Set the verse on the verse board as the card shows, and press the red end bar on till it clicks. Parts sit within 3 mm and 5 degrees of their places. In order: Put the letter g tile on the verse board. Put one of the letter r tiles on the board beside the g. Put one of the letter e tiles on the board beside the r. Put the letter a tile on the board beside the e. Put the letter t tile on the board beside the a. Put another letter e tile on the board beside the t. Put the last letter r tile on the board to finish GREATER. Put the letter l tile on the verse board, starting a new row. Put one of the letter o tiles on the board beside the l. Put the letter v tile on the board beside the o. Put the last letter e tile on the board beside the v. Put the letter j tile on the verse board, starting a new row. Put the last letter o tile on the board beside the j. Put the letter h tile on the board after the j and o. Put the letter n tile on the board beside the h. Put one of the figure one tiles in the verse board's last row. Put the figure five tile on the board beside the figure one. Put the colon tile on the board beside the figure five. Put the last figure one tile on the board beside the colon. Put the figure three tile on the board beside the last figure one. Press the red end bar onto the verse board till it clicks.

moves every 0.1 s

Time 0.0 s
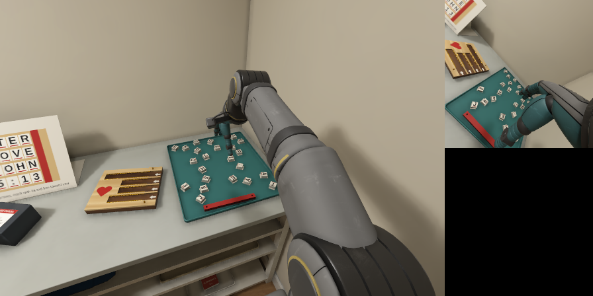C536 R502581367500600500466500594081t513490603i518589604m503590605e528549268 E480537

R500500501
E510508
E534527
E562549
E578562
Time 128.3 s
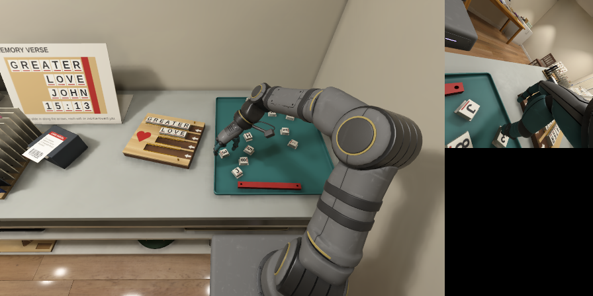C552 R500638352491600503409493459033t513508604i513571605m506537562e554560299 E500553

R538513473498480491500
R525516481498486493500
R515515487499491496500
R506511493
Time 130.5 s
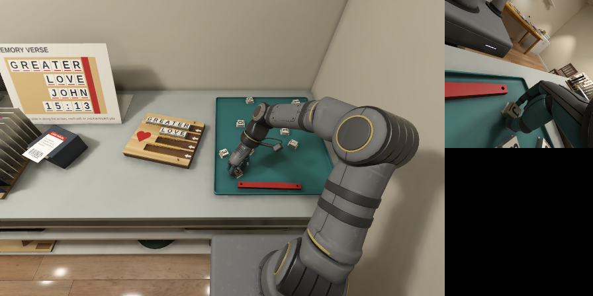C552 R511653342500600500419500441015t513520605i513557606m506536562e556562301 E500553

R500497500t500505500i500494500
R500490500t500503499i501496499
R500481500500501501500t500508498i501492497m500500498
R495474503500504500500t501513497i502488496m500500497
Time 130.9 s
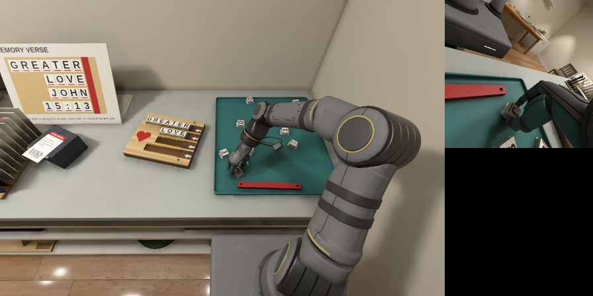C552 R511651342500600500419500441013t513520605i513555606m506537562e556561300 E500553

R488472508499508500500
R474473517498516499500t501514497i502488497m500500497
R461476525496524498500m500500497
R447480534494532498500
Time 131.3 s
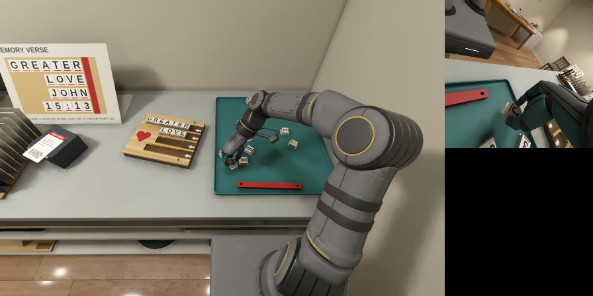C552 R504643346501600498412500453012t513522605i513555605m506537558e553559299 E500553

R437484540493538498500
R432489543493541499500m500500497
R433494542493541500500
R442500537494537501500
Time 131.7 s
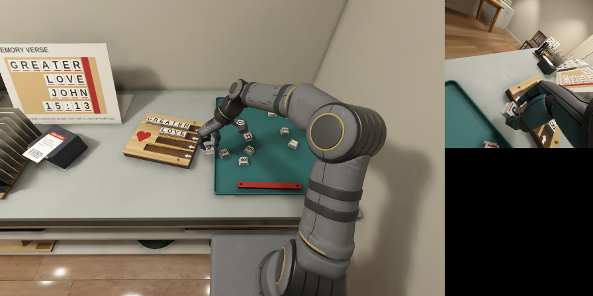C552 R484639358501599489400500492012t513522605i513555606m506537555e545562305 E500553

R453505531495530501500m500501498
R466509523497521501500
R477511515499514501500
R487510509
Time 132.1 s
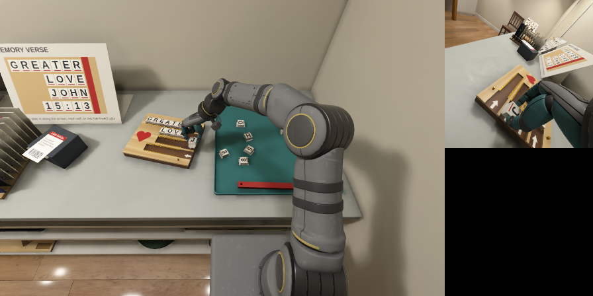C552 R471641366497599485402500520012t513522605i513555606m506538553e538566309 E500553

R494507505
R497503502500501500500
hold
R500500500500500500500
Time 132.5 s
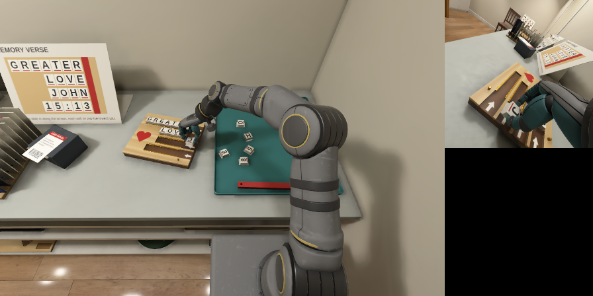C552 R469642367496599485403500523012t513522605i513555606m506538553e537567310 E500553

R501500500
hold
hold
R501506500
R501512501
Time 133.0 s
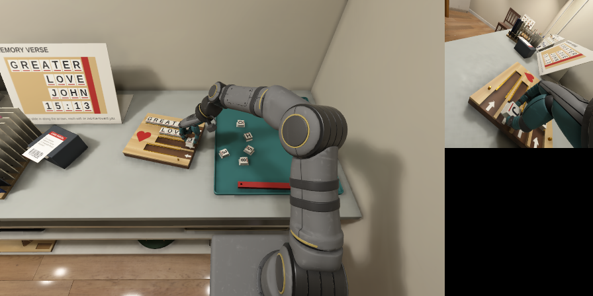C552 R469643367496599485403500523012t513522605i513555606m506538553e537567310 E500553

R501515501
R501513502
R501508503
R501505504501500500500
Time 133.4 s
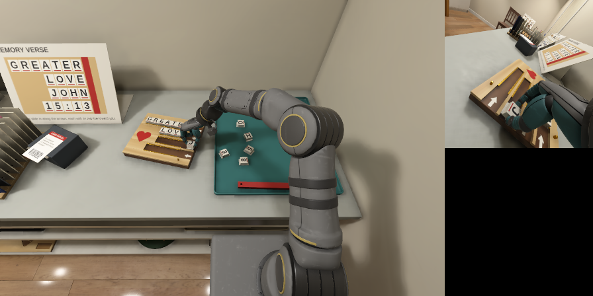C552 R470647368496599485403500523012t513522605i513555606m506538553e537569312 E500553

R501503502506500499500
R500503499511500497500
R499503497513500497500
R497503497512500497500
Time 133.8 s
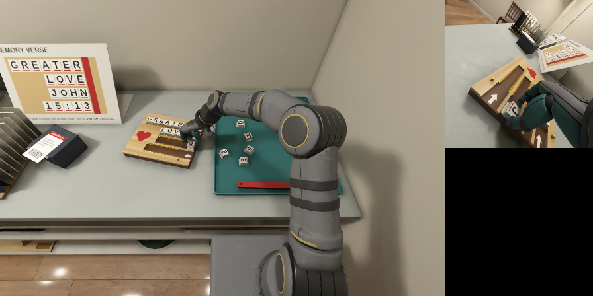C552 R469649368499600495403500523012t513522605i513555606m506538553e537568311 E500553

R492503499
R488502501
R484501502
R483501503
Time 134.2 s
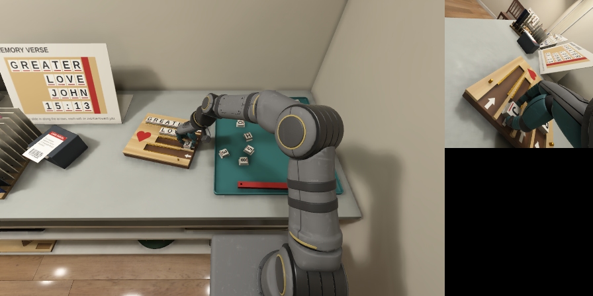C552 R466649368500600500403500522012t513522605i513555606m506538553e535567310 E500553

R482501504
R482501504
R484501504
R487501503
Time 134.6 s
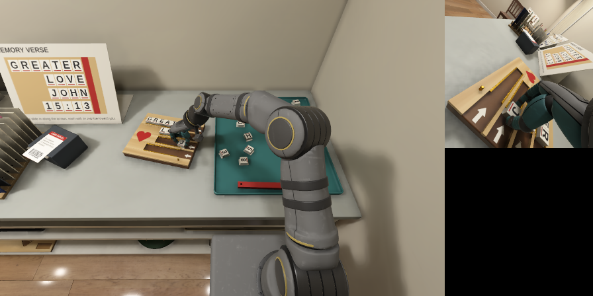C552 R460649370500600500403500522012t513522605i513555606m506538553e531569311 E500553

R492501502
hold
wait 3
Rt501506498i501494498
R501500500t499500500i500499500
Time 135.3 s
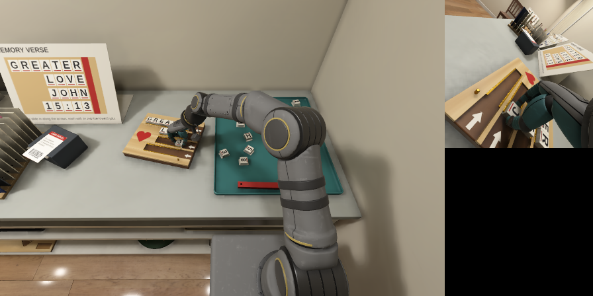C552 R458649370500600500403500522013t513521605i513555605m506538553e530570312 E500553

Rt500499500i500501500
R501498500t500499500i500502500
R501492500t500498500i500502500
R502484501500501500500t500497500i500503500
R506476504500503500500t500494500i500507500m500499503
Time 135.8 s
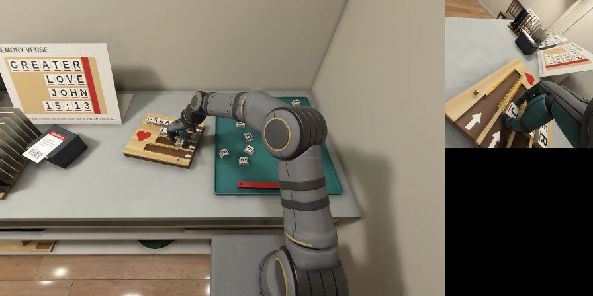C552 R459647370500600500403500523017t513519605i513558606m506538553e530569311 E500553

R512474509500505501500t500496500m500499506
R523476519501510502500m500498506
R534481528501515503500m500500505
R547488538502521504500m500500504
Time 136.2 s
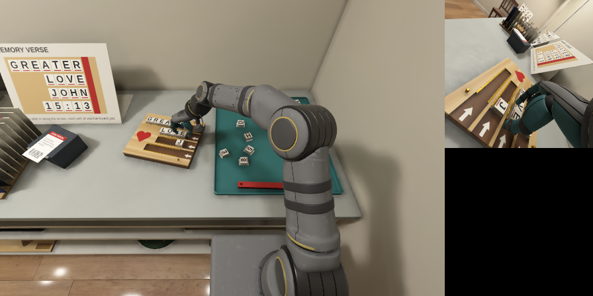C552 R463641373499600500404499529023t512515605i513564606m506536559e532566309 E500553

R556494545502525504500
R561498549502527504500
R563499551503528504500
R564499551503528504500
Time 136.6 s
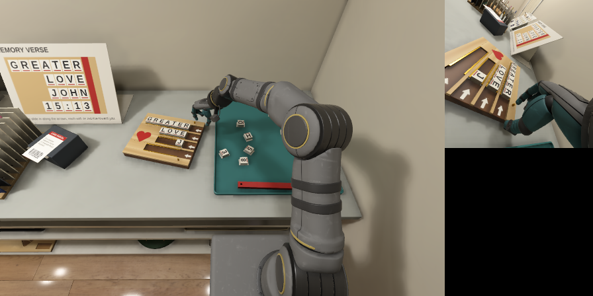C552 R481639389494600504417493556023t512515605i513564606m506536562e538566309 E500553

R564500551504528504500
R564500551504528504500
R564500551505529503500
R563500551505529503500
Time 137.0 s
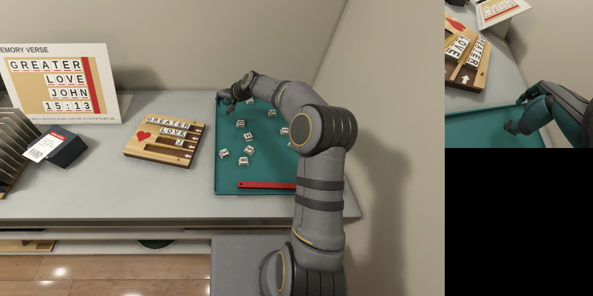C552 R499639404492599509435488575023t512515605i513564606m506536562e542569311 E500553

R563499551505529503500
R561501550505528502500
R557502547505526502500
R549508541505522501500
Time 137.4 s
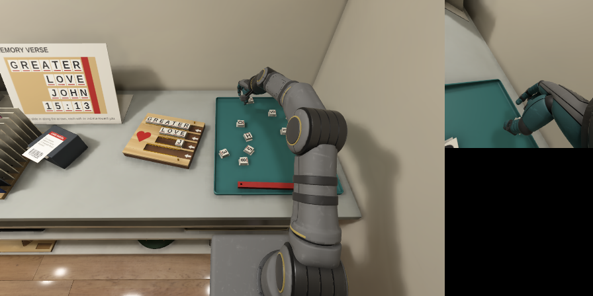C552 R520639422493598516465482592023t512515605i513564606m506536562e542575316 E500553

R540513534504518500500
R528515525503513500500
R518514518502508500500
R510510511
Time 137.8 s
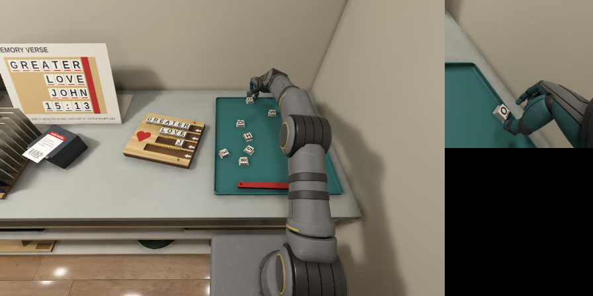C552 R531643431496598520481479596023t512515605i513564606m506536562e541584321 E500553

R505506507501502500500
R502503504
hold
hold
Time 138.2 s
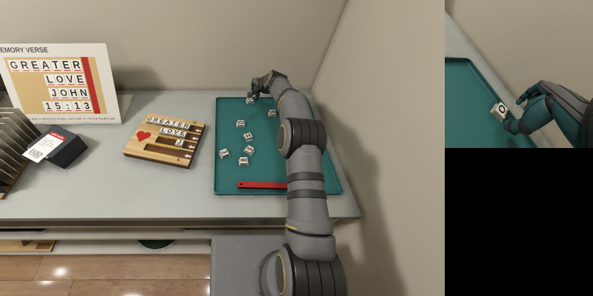C552 R532645433496598521483479596023t512515605i513564606m506536562e541587322 E500553

hold
hold
R498503501
R496507502500499500500
R494510504
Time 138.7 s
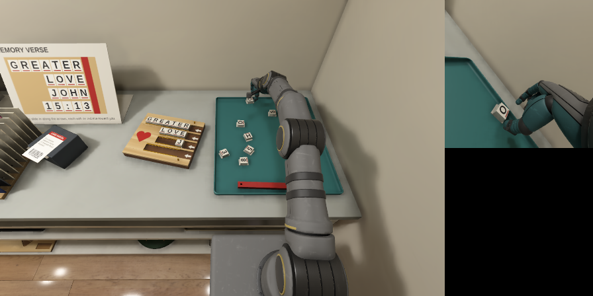C552 R531646434496598521482478596023t512515605i513564606m506536562e541588322 E500553

R494511504
R494510504500499499500
R495510503
R496511502
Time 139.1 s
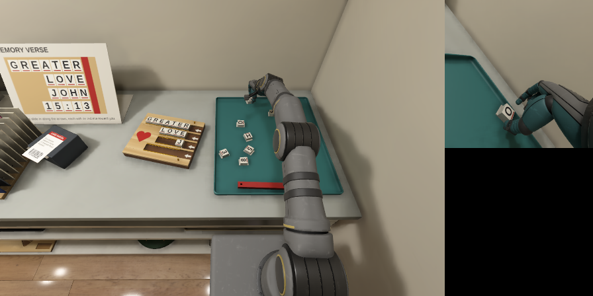C552 R530649435496598521481479596023t512515605i513564606m506536562e540592324 E500553

R498514501
R500511497499500500500
R502506493498500500500
R502501489497500500500
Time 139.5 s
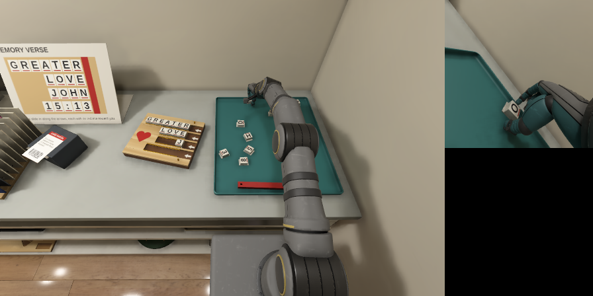C552 R529653434497598520481480596023t512515605i513564606m506536562e540593324 E500553

R503499488496500500500
R503499488496500499500
R503499488496500499500
R503499488496500499500
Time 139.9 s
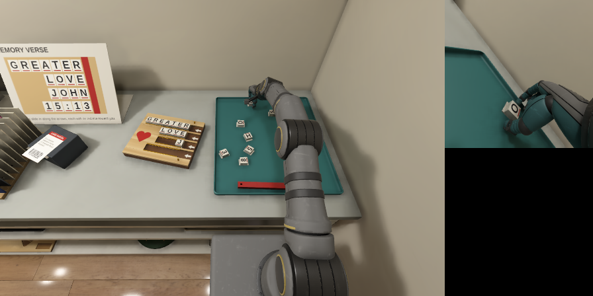C552 R530653430497599516481484597023t512515605i513564606m506536562e540589323 E500553

R502498488496500499500
R503498487496500499500
R502499489495500499500
R502501494491500499500
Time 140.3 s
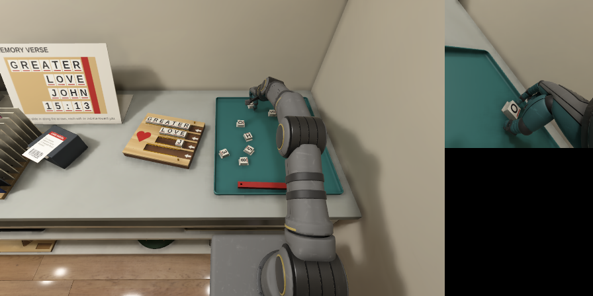C552 R531652426498599511481489597023t512515605i513564606m506536562e540585321 E500553

R501504499488500498500
R500504502489500498500
hold
hold
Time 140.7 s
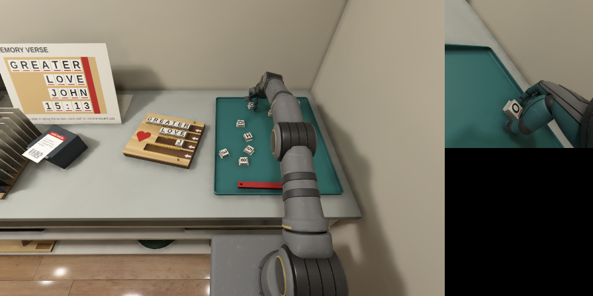C552 R531653426500600501481499598023t512515605i513564606m506536562e538591324 E500553

hold
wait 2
Rt500504500i500496500
Rt500506500i500494500
hold
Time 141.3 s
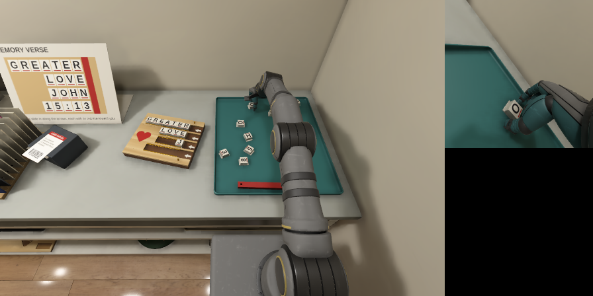C552 R531653426500600500481500598019t513517605i513561606m506536562e538592324 E500553

Rt500505500i500494500
Rt500505500i500494500
R501497499t500505500i500494500
R501489499t500502499i500497499
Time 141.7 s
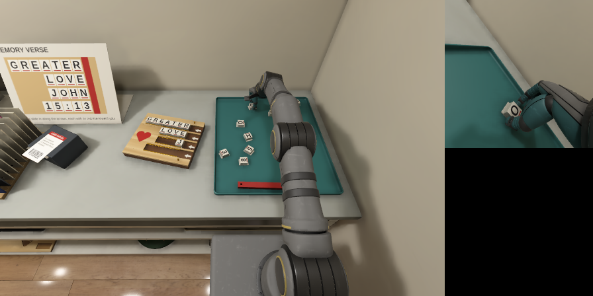C552 R531653426500600500481500598013t513521605i513557606m506536562e538592324 E500553

R500481499t501507498i501492498m500500499
R499474494500503500500t501511497i502488496m500500497
R496472488501507501500t501513496i502488496
R492476478502515502500t501514496i502487496m500500497
